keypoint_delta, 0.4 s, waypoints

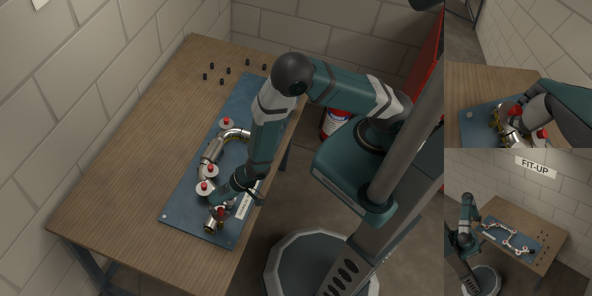R -4 1184 633, 0 100 0, -99 0 -17, 7, tips 15 32 124, 15 63 125, 7 45 63. Base. Camera 2162, 0 80 60, 100 0 0

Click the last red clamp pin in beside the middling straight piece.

R500528501493501497506500500t501514495i502486495m500499500 B500500501
